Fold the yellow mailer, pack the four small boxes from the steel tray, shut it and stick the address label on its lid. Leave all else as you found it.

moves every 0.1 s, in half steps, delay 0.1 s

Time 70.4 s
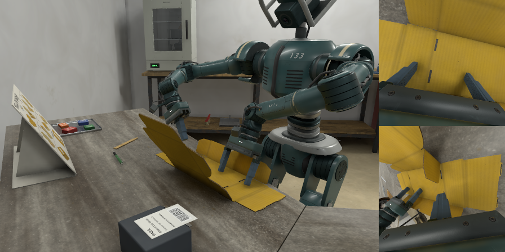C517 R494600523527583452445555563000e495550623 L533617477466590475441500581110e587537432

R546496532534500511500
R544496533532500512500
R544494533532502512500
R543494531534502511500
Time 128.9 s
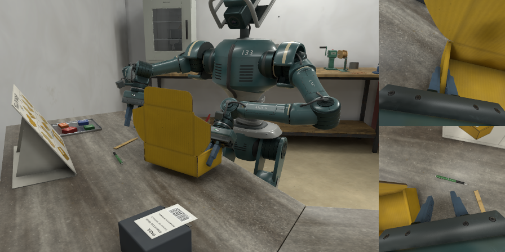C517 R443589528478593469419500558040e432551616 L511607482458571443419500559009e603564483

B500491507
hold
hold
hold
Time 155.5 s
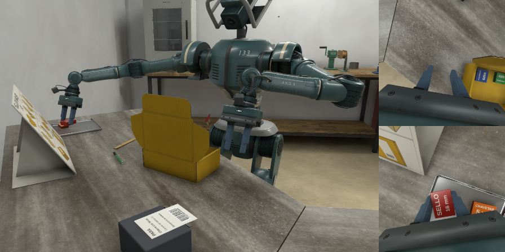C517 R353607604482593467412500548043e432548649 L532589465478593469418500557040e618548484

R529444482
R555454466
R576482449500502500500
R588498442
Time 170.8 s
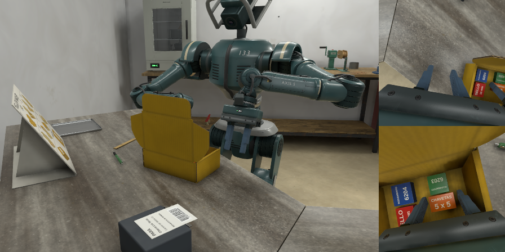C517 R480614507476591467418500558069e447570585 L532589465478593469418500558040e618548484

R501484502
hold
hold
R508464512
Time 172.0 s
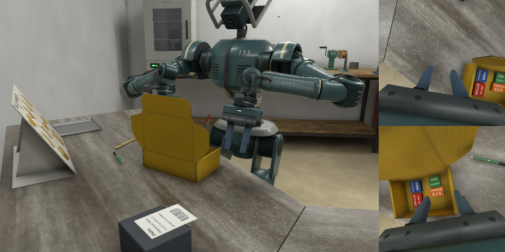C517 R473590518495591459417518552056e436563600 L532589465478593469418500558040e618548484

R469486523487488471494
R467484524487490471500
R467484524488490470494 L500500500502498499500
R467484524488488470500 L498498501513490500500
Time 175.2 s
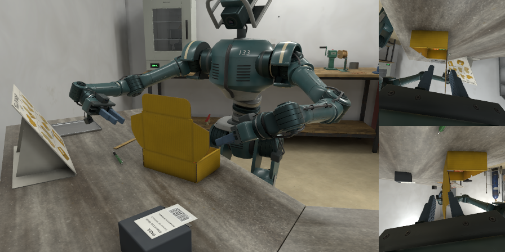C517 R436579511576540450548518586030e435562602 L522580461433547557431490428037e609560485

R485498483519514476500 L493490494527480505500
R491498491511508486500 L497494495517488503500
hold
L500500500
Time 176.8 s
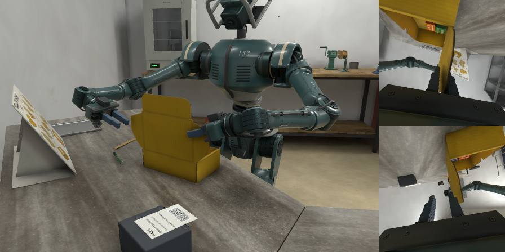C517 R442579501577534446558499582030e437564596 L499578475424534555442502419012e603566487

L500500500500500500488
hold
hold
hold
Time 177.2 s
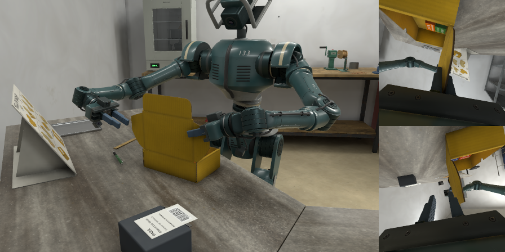C517 R443579501577534446558499582030e437564596 L499578476424534555442501419003e603566487

R502500504
R516500519
R529500535500500500505
R539500537e488512559
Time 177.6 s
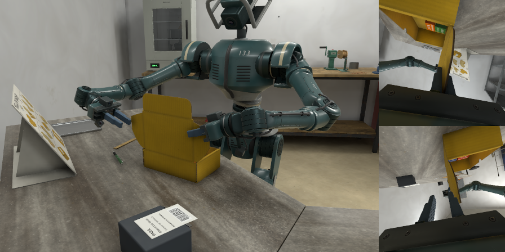C517 R445579504577534446558499582030e437565599 L499578476424534555442501419002e603566487

R547498529500500500508
R552500513
R555500499502500499504
R553500482
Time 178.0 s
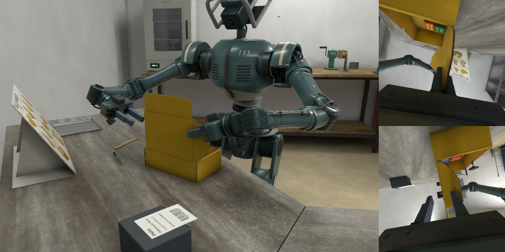C517 R455578509577534446558499581045e435567610 L499578476424534556441501419002e603566487

R547500469
R542500463
R538500463498500501484
R533500467
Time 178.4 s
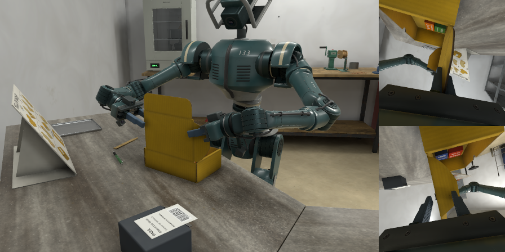C517 R465578503577534446558498582044e436569606 L499578475424534555442502419002e603566487

R525500473500502500474
R515500480
R507500486
R503500492
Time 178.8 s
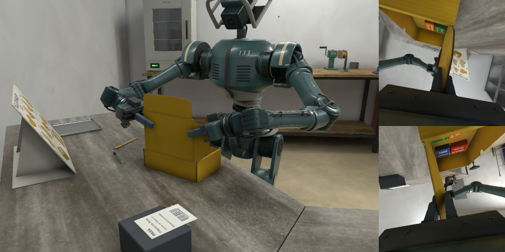C517 R469578497577534446558498581014e438570601 L499578475424534555442502419002e603566487

R499500498500500500500
hold
R499500498500500500486
hold
hold
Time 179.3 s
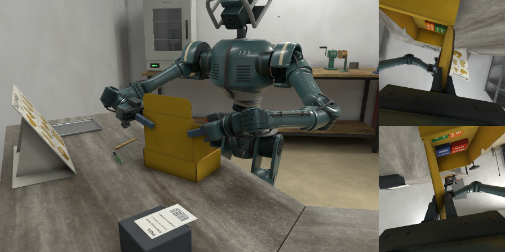C517 R469578497577534446558498581013e439570600 L499578476424534555442502419002e603566487

hold
R500500500
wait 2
R499500498 L497500499500500500520
L501500497500500500534
R499500498 L523498494
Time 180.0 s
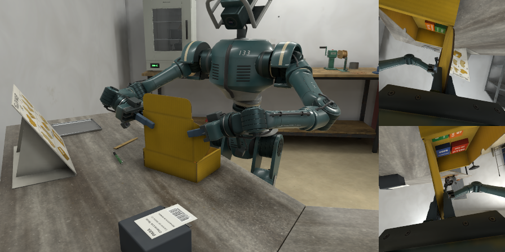C517 R469578497577534446558498582009e439570600 L499578475424534555442502419004e603566487

L547496487500500500538
L556496487
L552498489500500500535
L547500487
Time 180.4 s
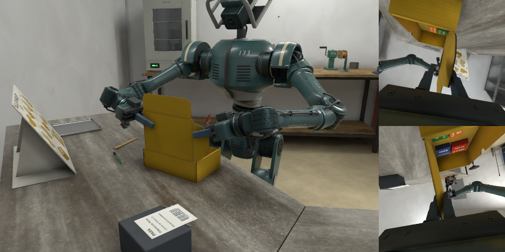C517 R469578497577534446558498582009e439570600 L507578474424534555442502419040e609566487

L543500489500500500521
L536500507
L527500529
L517500541
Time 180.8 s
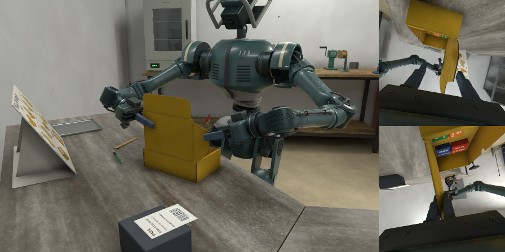C517 R469578497577534446558498582009e439570600 L516577473424534555442501418070e617565489

L509500544502502499490
L496500544
L484500541500502500483
L472500535
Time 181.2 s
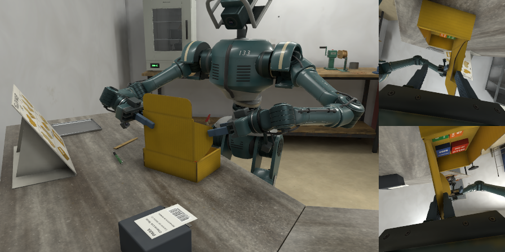C517 R469578497577534447557499582009e439570599 L518577481424534555442502418060e623566491

L462500528500502500488
L458500513500500500500
R500500500498502501500 L459502506498500501500e469498490
R507500506490502507500 L479506507490500507500e493500499
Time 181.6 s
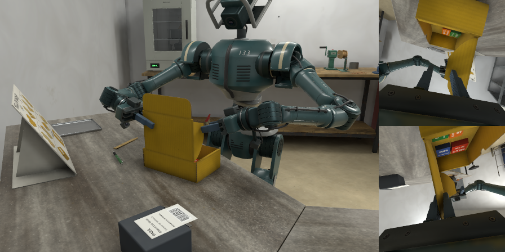C517 R469578497577534446558498582009e439570600 L511577487424534555442502419039e619568490

R513500514482500513500 L501512513482500513500
R516502519478498515500 L512514516479500516500
R516502519478498515500 L512516516479500516500
R515504517478498515500 L509518515479500516500
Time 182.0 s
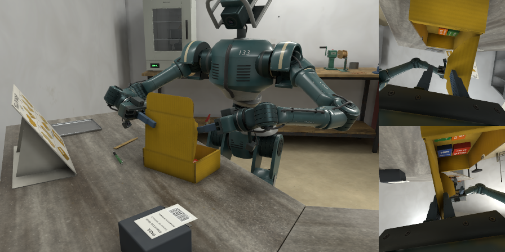C517 R471578499573534441558512580009e438571605 L510580490421534551442488419039e621569491

R515506517476498515500 L509518514478500515487
R515506517476498515500 L505514506483500510500
R512506516479498512500 L501510497487498506475
R507504510485498507500 L499508494487498506500
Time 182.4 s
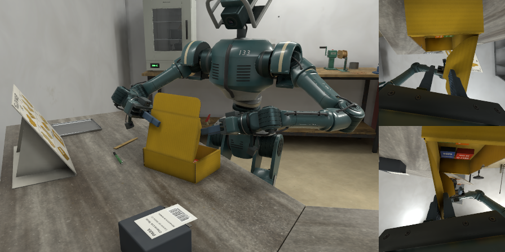C517 R474580503570533436555532577009e438574612 L512583492418533546444470423029e626571494

L499508494486498504480
L499508494488498503500
R502500499498500501500 L500510496488500503500
R505502506490500507500 L503514501483498506500
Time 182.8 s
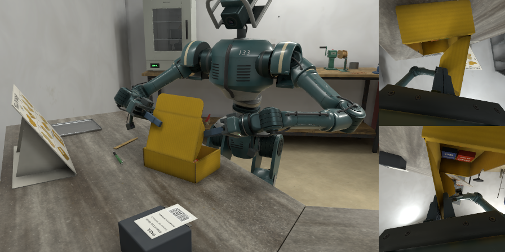C517 R474580504569532435553538576009e438575614 L512585491416534542447460425000e627571495

R510506511481500511500 L506518508477496508500
R513508514476500515500 L510520511477496508500
R511510515476500515500e503510530 L508518512480496505500
R510512513476500515500 L507520510485496500500
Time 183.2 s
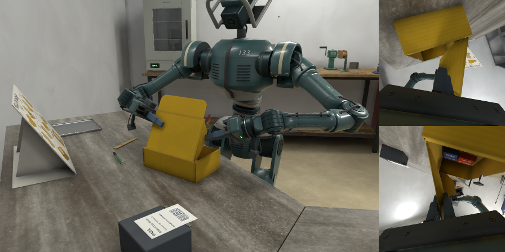C517 R476582506566530432550550571009e439577618 L513588492413535535451447431000e631572497

R510512513477500513500 L507520510488496499500
R510512513477500513500 L506520508492496497500
R510514511476500515500 L506522508496496495500
R510516511476500515500 L504520505499494494500
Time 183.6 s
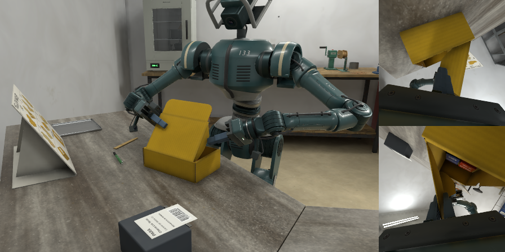C517 R478584509563526427543567561009e440580624 L515592494412539528453440435000e635571499

R507514510477500513500 L504514498501494493500
R505508506485500507500
L499502498501500497500
hold
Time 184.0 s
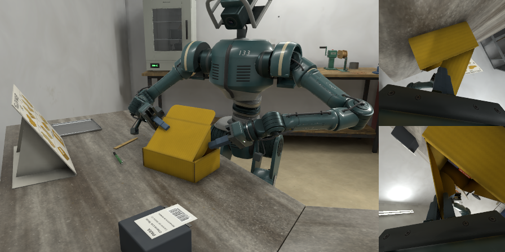C517 R479587511560522423536578551009e443583628 L515596494413543525453442433000e636570499

hold
R503500501497498499500 L533478485
L559458470498498496500
L543448478490496487500
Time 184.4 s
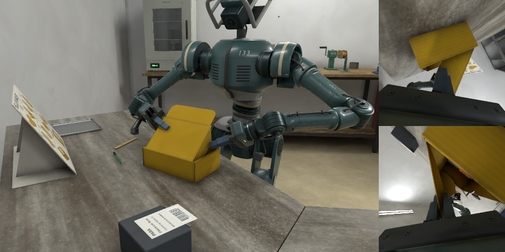C517 R480587511561522424536578551009e443583628 L518594493413543525452443433000e638568499

L512442492484494479500
L498438496481492474500
L497440499481490474500
L490440516480490476500
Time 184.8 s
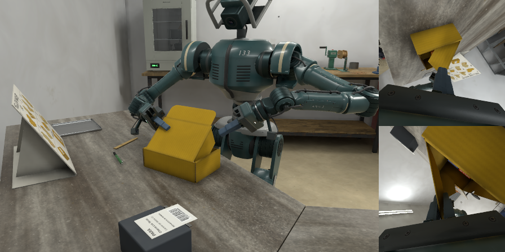C517 R480587511561522424536578551009e443583628 L523582489420557516447443437000e640558496

L478440539482492475500
L472438553483492477500e417476455
L466444560484492481500
L450470563492494488500
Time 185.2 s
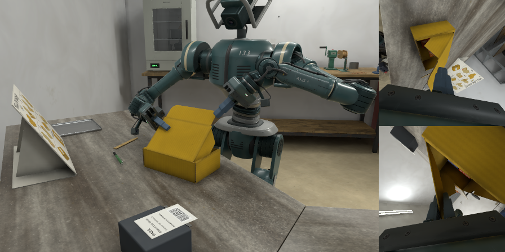C517 R480587511561522424536578551009e443583628 L519568496431572502441445441000e628553488

L430496563497498495500
L421510563
L420514561
L425522561
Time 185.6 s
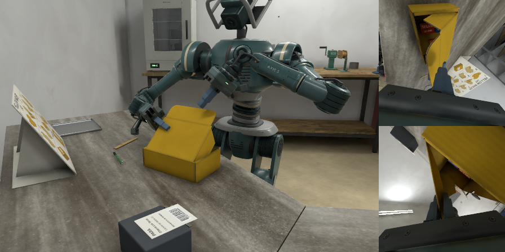C517 R480587511561522424536578551009e443583628 L505565510435576497439446442000e604552482

L432532558e416512510
L462538551
L493542543501500502500
L509554529
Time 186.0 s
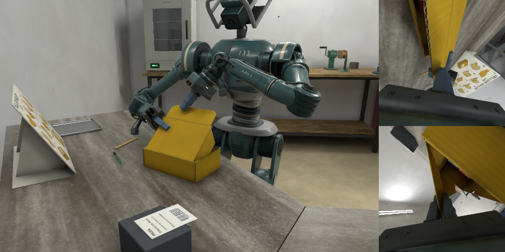C517 R480588512561522424535578551009e443583628 L492571522435576497439446442000e586555484

L508566516
L502574504
L495570494e520556519
L485556476e513546518
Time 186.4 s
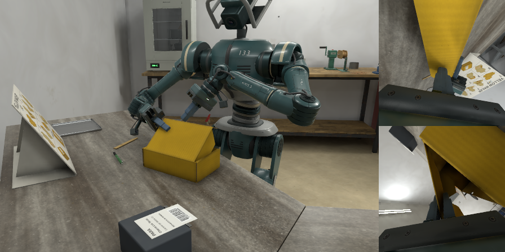C517 R480588512562522425534579551009e443584628 L492583525434575497440445442000e588563486

R500490496498504496500 L478544466
R502500499490506502500 L486532475
R504510505482506508500 L499526494
R507516510477504513500 L510524507
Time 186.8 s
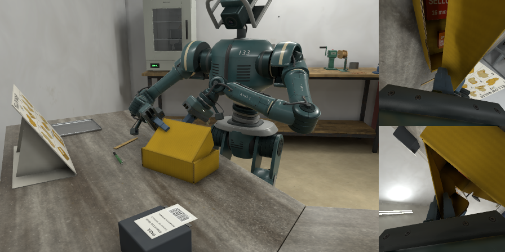C517 R479588511558522422534581548009e444584629 L489592521435576498439446442000e589569489

R510520511474502514500 L514524511
R509524509473500517500 L513524509
R509524509474498516500 L510520508
R507516506483498510500 L506510504
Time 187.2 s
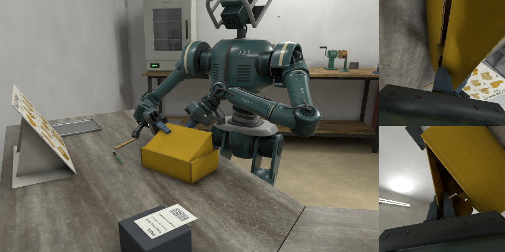C517 R480592513554515417525591532009e449590633 L491597523435576498439446442000e591573490

hold
L501500497
R503502501
L501496497
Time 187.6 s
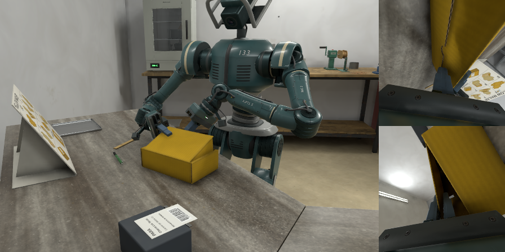C517 R481594513554512417520594526009e452592634 L492598524435576498439446442000e592574491

L510472493497502499500
L517448485493504499500
L512442468488508499500e507452477
L499450445485510496500
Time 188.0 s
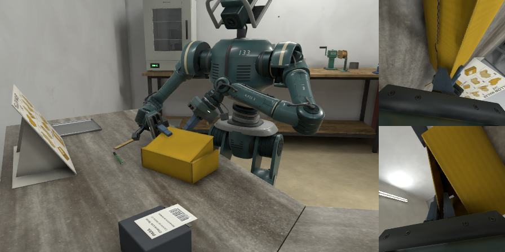C517 R481595513554512417520594526009e452592634 L494591522435576497437444445000e593570489

L486474436486508498500
L479504446492504497500
L485516467
R500500500497500499510 L495516489498502501500
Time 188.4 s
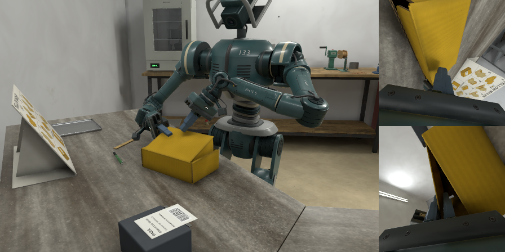C517 R481595513554512417520594526009e452592634 L491587509437577494433442453000e593563486

R500498500497500499507 L500510500
R499496503
R488492521
R475490540 L501502502
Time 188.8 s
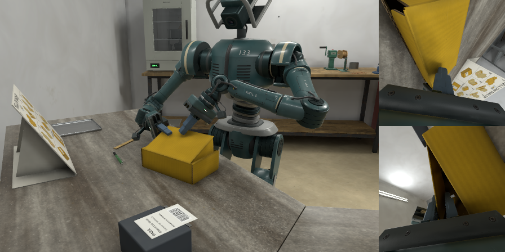C517 R481594514554511417520595526016e453593634 L491589509436577494433441454000e594564486

R469492547 L501502502
R469492547
R469492547
R471490547 L501504502
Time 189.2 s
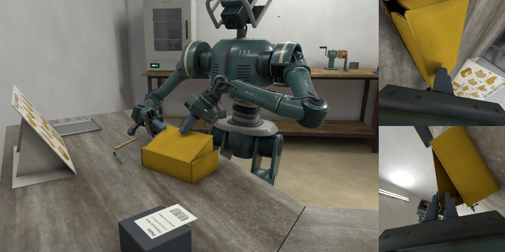C517 R474592525554511416520595525016e452590644 L491589509436577494433441454000e594564486

R480472533 L500512509
R489452518e476464520 L499522518
R492444512e472462515 L499530521
R491446513e479468512 L500534515
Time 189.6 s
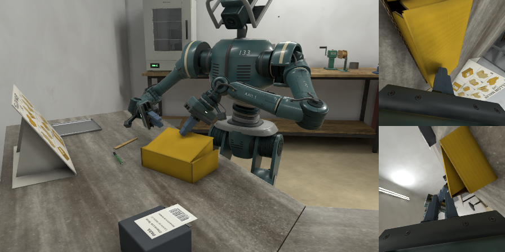C517 R470585531554511416520595525016e450584651 L491592511436577493433441454000e594566486

R495466509e490482507 L502534508
Re496494502 L502532504
L501524502
L500516500
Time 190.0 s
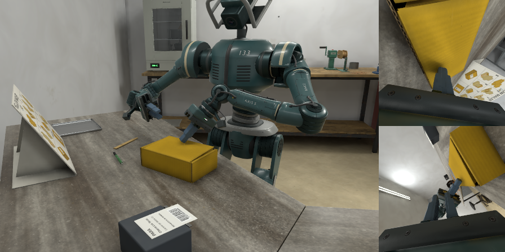C517 R469579533554511416520595525016e447579653 L492598513436577494433441454000e595569488

L500510500
L500510500
hold
hold
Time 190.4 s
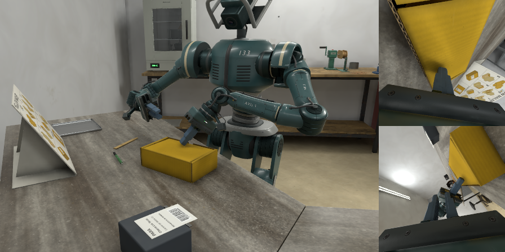C517 R469579533554511416520595525016e447579653 L492600513436577494434441454000e595571489

R492472506 L512460501e501476488
R485448511502498504500 L527424496500498500510e511458482
R488464512505494515500 L540436464494496505507e548464484
R493496510506490526497 L550474426487494510506e583480494
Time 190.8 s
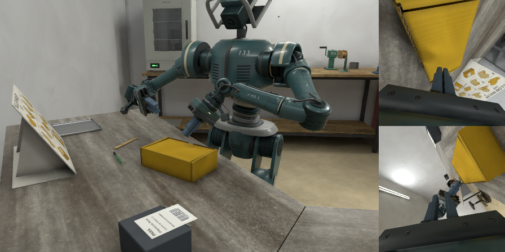C517 R467572534555513417517595526016e445575654 L496590512436576493434440454006e596566487

R494512507508486532500 L552492408486494513500e598486503
R494514507509486533500 L551492406485494516504e600482511
R493512508507486534500 L551492410485494516500
R491512509507486534500 L553492409484492514500
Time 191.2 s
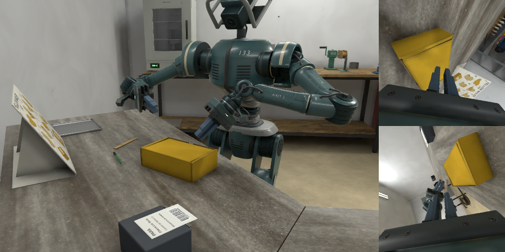C517 R465574536557531424492594532013e440569652 L507588492429568481443429458010e616562487

R490512507507486534500 L552494408484492514500
R490512507507486534497 L552492408484492514506
R490512507507488534500 L552492408486494513500
R491512509508488536500 L554490407484494514503
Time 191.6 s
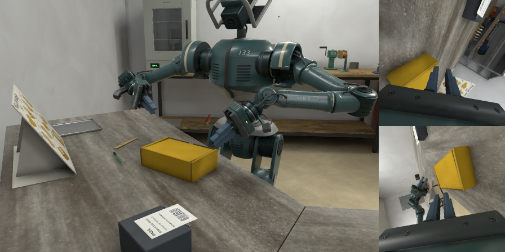C517 R463576537555549432464587534009e437565649 L519586472424558470453419464016e634558492

R491512509510486535500 L554492407484492514500
R490512507509486533500 L555492409485492516503e541474521
R488512508507486534500 L553492409485492516500e532474516
R489510510507486534503 L553490409486492513503
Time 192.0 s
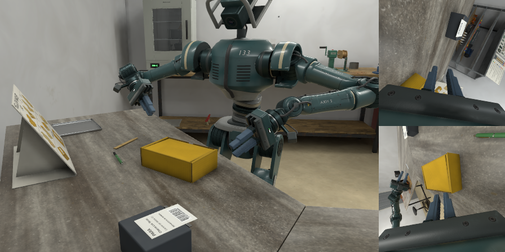C517 R461579539546566441440572534009e435562644 L531585452420545460464411472022e644552497

R488510508507486534503 L555490409486494513500
R489508505508488532494 L549492416486494513504
R491506504506490522500 L535494437489494510500
R495504503504494514500e497498493 L520496462494496505500e497476493
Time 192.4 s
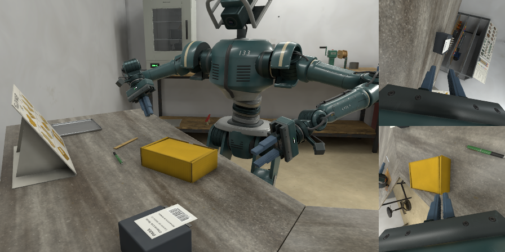C517 R459581541534579449421553531003e433561640 L542583433419533452474406480029e648548499

R497504503502496510500 L514496474495498504500e496464491
R496502502502496508500 L517496475495498504500e492464488
R496502502502496508500 L519500474497498503500
R496502502502498508500 L515500475497498503500
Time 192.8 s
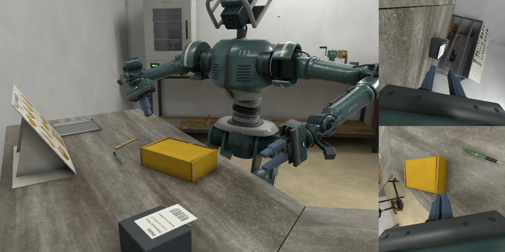C517 R458581541529582452416547529003e432561638 L546582427418528449478404483029e647541497

R496502502502496510500 L513500476496498502500
R495504503503494516495 L524496460494496505503
R491506504505490524500 L540494433490496511500
R488508508508488532500 L539494438489496510500
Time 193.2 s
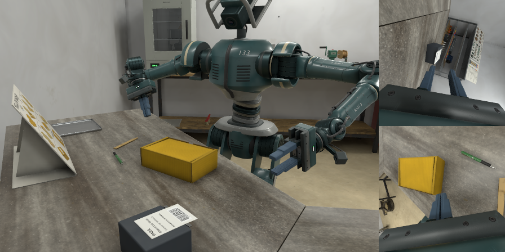C517 R457582542522586454411537526000e432560637 L550581419418522447482402487032e645539496

R485508507507486534500 L521496468
R487504506506488526500
R495502504503496512500
hold
